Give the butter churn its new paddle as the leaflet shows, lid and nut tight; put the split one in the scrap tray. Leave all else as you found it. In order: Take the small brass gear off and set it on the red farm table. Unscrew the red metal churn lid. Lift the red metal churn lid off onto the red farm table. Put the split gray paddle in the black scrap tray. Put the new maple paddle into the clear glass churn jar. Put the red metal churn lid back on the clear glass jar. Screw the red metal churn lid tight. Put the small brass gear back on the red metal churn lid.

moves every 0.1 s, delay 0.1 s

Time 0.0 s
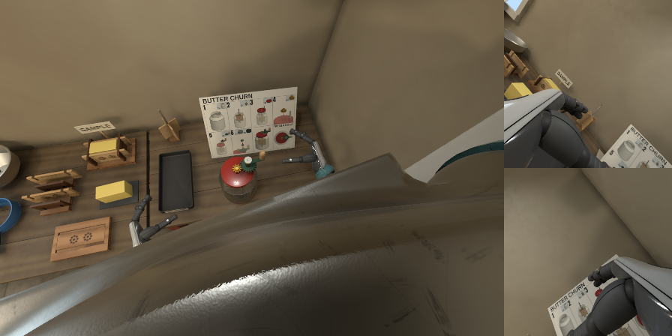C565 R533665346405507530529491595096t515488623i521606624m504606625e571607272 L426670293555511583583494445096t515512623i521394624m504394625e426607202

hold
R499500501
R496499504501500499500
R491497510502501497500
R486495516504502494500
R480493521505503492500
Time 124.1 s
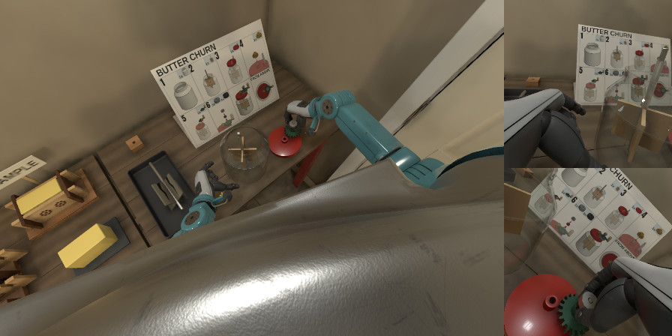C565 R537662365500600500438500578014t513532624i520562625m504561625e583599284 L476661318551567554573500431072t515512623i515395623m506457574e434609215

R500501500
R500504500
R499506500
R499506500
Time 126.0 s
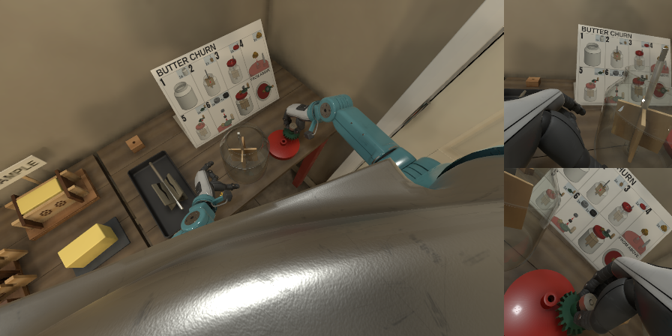C565 R537666365500600500437500578019t512529625i521563625m504563625e581600284 L476661318551567554573500431072t515512623i515395623m506457574e434609215

Rt502488499i500512500m500511500
Rt502485500i500517501m500515500
Rt502483500i500519500m500517500
Rt501483500i500519500m500518500
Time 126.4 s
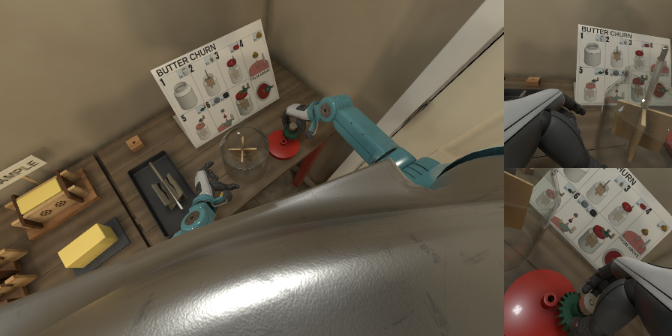C565 R537666365500600500437500578045t514517624i521577626m504576625e581600284 L476661318551567554573500431072t515512623i515395623m506457574e434609215

Rt501482500i500518500m500518500
Rt500482500i500515500m500518500
Rt500482498i500517497m500518499
Rt500483494i500517493m500518495
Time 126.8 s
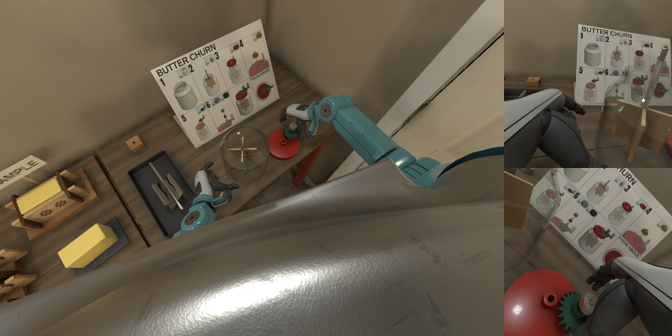C565 R537666365500600500437500578090t515494624i521600626m504599626e581600284 L476661318551567554573500431072t515512623i515395623m506457574e434609215

Rt501484493i500518490m500518492
Rt499483490i500519487m500518488
Rt497482487i500517487m501517487
Rt500487489m501512490
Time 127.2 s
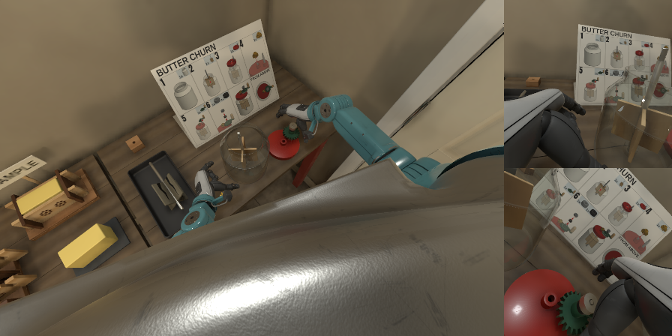C565 R537666365500600500437500578096t515474616i521622614m504621616e581600284 L476661318551567554573500431072t515512623i515395623m506457574e434609215

Rt501493493
Rt502495495m500503498
Rt501498498
hold
R500499500
R499499499
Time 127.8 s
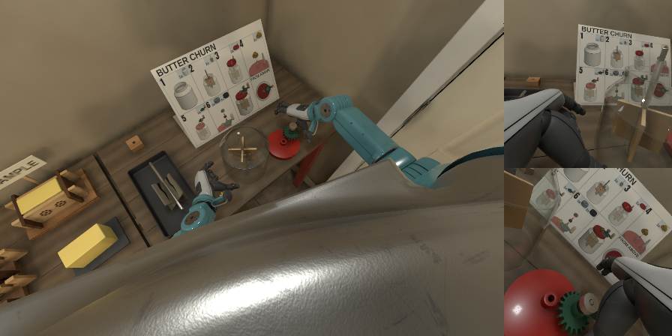C565 R537666365500600500437500578096t515464607i521630607m504630608e581600284 L476661318551567554573500431072t515512623i515395623m506457574e434609215

R497500495
R494502491
R493502490
R492502490500499500500
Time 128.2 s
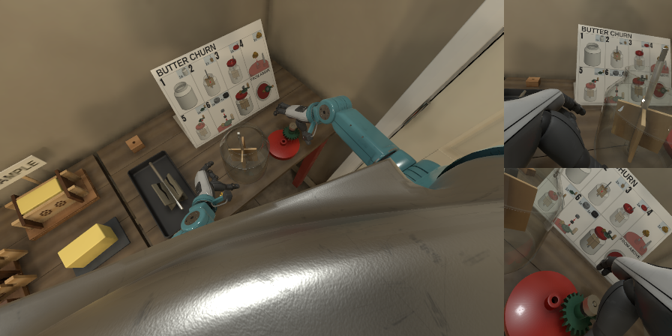C565 R536666363500600500438500578096t515464607i521630607m504630608e581600283 L476661318551567554573500431072t515512623i515395623m506457574e434609215

R492503490
R492502491500499500500
R493502491
R494502491500499500500
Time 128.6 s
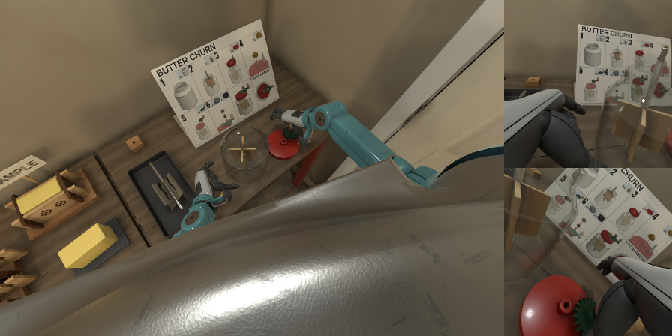C565 R532667359500600500437500577096t515464607i521630607m504630608e581602280 L476661318551567554573500431072t515512623i515395623m506457574e434609215

hold
hold
hold
R500500500
hold
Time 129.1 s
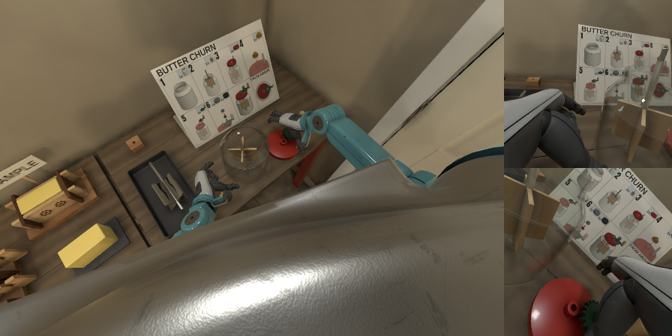C565 R531667357500600500436500577096t515464607i521630607m504630608e581602278 L476661318551567554573500431072t515512623i515395623m506457574e434609215

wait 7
R501508499500501500500
R502516499500502500500
R502521498500503500500
R501522498
